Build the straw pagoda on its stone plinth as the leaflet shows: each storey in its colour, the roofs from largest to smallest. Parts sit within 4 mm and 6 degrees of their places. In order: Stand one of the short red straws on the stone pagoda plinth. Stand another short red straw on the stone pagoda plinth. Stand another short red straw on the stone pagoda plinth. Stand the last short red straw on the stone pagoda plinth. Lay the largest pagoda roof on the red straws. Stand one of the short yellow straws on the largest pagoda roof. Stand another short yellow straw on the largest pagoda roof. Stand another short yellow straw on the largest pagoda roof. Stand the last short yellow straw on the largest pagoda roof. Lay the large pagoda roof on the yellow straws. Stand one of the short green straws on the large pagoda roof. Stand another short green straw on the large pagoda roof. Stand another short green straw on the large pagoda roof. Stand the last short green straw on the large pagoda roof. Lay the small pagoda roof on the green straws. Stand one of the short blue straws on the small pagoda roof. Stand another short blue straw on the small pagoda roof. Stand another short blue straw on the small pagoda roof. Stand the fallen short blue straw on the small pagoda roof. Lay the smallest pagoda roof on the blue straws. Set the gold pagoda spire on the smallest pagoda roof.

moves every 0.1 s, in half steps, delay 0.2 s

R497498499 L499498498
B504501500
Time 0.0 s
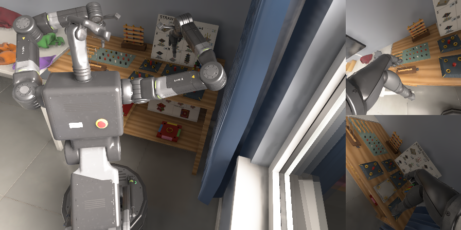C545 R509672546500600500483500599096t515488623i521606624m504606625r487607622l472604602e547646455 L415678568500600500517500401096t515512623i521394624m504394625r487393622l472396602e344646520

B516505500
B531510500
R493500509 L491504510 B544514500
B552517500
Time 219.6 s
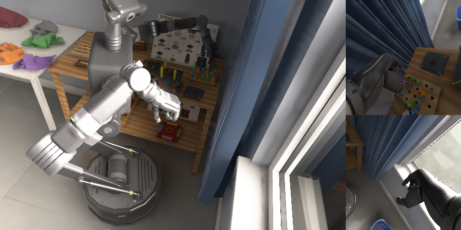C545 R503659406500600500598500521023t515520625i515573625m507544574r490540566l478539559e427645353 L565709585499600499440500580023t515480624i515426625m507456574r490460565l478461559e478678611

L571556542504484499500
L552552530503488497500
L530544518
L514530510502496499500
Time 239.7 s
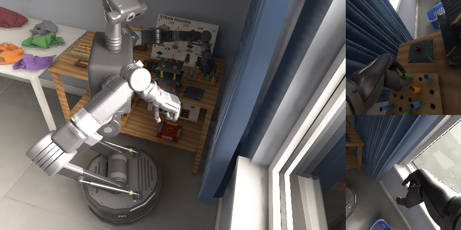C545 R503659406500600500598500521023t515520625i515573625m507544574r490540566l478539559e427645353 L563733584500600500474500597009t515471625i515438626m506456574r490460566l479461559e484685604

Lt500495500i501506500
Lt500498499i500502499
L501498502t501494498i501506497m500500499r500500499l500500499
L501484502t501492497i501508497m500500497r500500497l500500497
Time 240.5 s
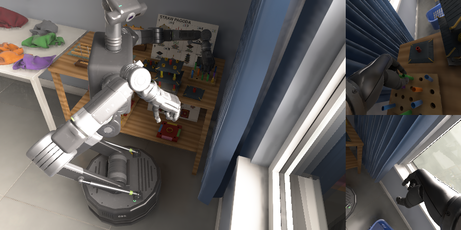C545 R503659406500600500598500521023t515520625i515573625m507544574r490540566l478539559e427645353 L562730584500600500474500597001t515466624i516444626m506456571r490460564l479461557e484684605

L446412482498508501500m500500497r500500497l501499498e464466531
L436416477500508500500m500500497r500500497l500500498
L429420476500510500500
L425426473498510501500m500500497r500499498l500499498
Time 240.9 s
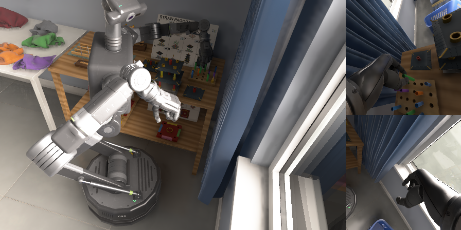C545 R503659406500600500598500521023t515520625i515573625m507544574r490540566l478539559e427645353 L555713582500600500478500598001t515466624i516444626m506456568r490460561l479460555e479679610

L421428472499510503500
L418434471501510502500
L418436471500512500500r500498499
L416440470498512501500
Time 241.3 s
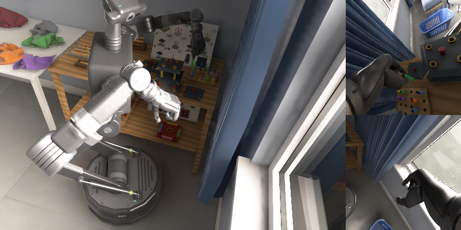C545 R502659406500600500598500521023t515520625i515573625m507544574r490540566l478539559e427645353 L540697576500600500485500599001t515466624i516444626m506456565r490459558l479459552e469673615

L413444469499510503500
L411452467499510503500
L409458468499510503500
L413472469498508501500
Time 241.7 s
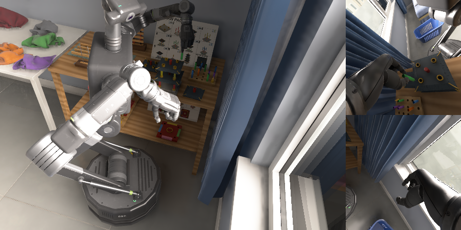C545 R502658406500600500598500521023t515520625i515573625m507544574r490540566l478539559e427645353 L522684570501600501492499600001t515466624i516444626m506456564r490457557l479459552e459668619

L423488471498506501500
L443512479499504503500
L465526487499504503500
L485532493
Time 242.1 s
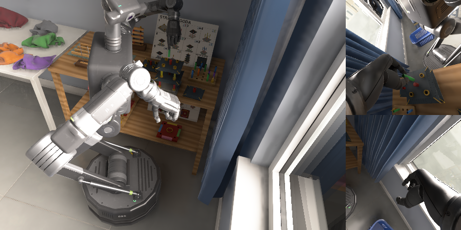C545 R502658406500600500598500521023t515520625i515573625m507544574r490540566l478539559e427645353 L503678563501600501498499600001t515466624i516444626m506456564r490457557l479459552e446661621

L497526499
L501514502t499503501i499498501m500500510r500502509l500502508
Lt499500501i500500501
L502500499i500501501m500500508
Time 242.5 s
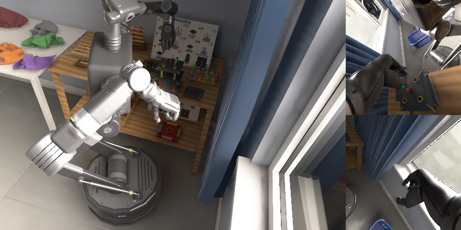C545 R502659406500600500598500521023t515520625i515573625m507544574r490540566l478539559e427644353 L498684561500600501500499600000t516461623i517449624m506456564r490457557l479459552e439658621

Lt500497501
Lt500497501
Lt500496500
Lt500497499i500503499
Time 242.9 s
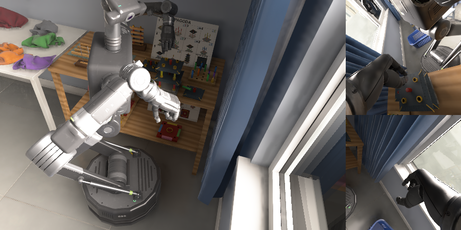C545 R502658406500600500598500521023t515520625i515573625m507544574r490540566l478539559e427644353 L498685561500600501500499600000t515462624i517448626m506456574r490459566l478461560e438658621

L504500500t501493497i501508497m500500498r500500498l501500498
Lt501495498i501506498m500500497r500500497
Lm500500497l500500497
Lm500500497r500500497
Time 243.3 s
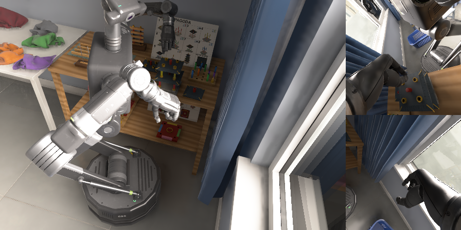C545 R502658406500600500598500521023t515520625i515573625m507544574r490540566l478539559e427644353 L498685561500600501500499600000t515460624i517449625m506456574r490459566l479461560e438658621

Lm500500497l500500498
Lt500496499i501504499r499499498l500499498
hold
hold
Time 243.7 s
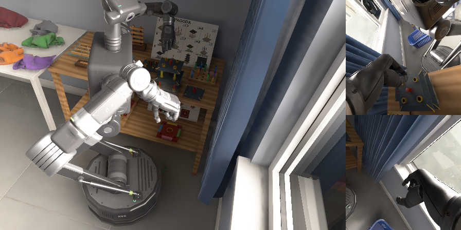C545 R502658406500600500598500521023t515520625i515573625m507544574r490540566l478539559e427644353 L498685561500600501500499600000t515460624i517449625m507456570r491459562l479461556e438658621

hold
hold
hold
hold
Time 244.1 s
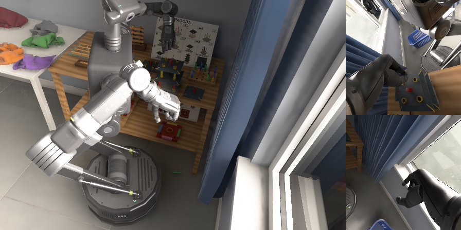C545 R502658406500600500598500521023t515520625i515573625m507544574r490540566l478539559e427644353 L498685561500600501500499600000t515461624i517449625m507456569r490459561l478460555e438658621

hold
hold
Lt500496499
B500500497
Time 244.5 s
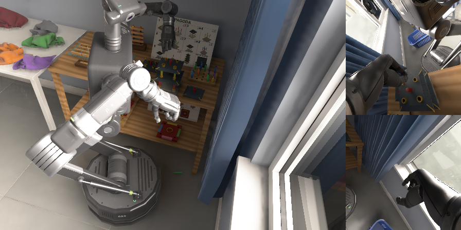C545 R502658406500600500598500521023t515520625i515573625m507544574r490540566l478539559e427644353 L498685561500600501500499600000t515461624i517449625m507456569r490459561l478460555e438658621

B500501488
Lt501497498 B501502475
Li501503499 B502502463
B502503452
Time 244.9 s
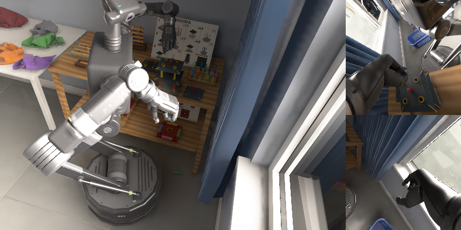C545 R501659404500600500598500519023t515520625i515573625m507544574r490540566l478539559e425644353 L500685560500600501502499600000t515461624i517449625m507456569r490459561l478460555e440658621

Lt500496499 B502503442
B503504434
L502498499 B503504429
Li500501499 B503505423
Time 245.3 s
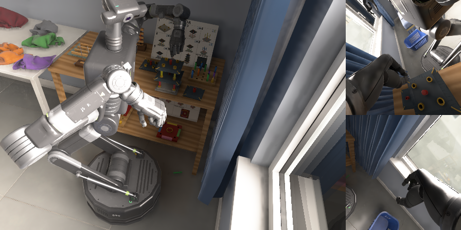C545 R489658398500600500600500504023t515520625i515573625m507544574r490540566l478539559e408644358 L512685552500600500517500599000t515462624i518451625m507456569r490459561l478460555e460658621

Lt500496499 B503505421
Li500500499 B503505422
Lm500500501l501501500 B503504423
Lt500496498i500499500r500500501l501501501 B503504426
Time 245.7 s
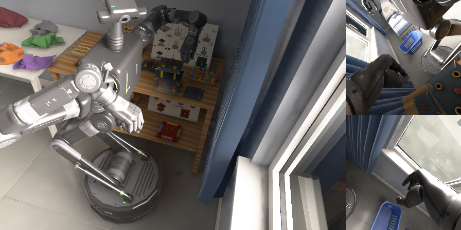C545 R470658391500600500598500482023t515520625i515573625m507544574r490540566l478539559e383644370 L527685536500600501539499592000t515462624i518452625m507456569r490459561l478460555e491658616

B503504433
B503504442
B502503450
Lm500500499r500500499l500499499 B501502461
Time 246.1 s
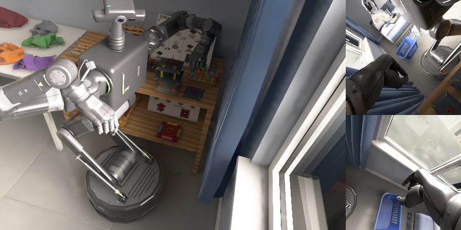C545 R451659389500600500592500462023t515520625i515573625m507544574r490540566l478539559e361645387 L537685519500600501557499582000t515463624i518452625m506456569r490459562l479460556e519658604

B501502472
B501501485
hold
hold
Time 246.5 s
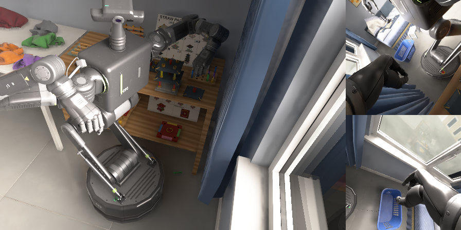C545 R442658389500600499588500452023t515520625i515573625m507544574r490540566l478539559e351645399 L541685510500600501566499576000t515463624i518452625m507456569r490459561l478460555e534658594

hold
hold
hold
L503500497
L503506492501502497500
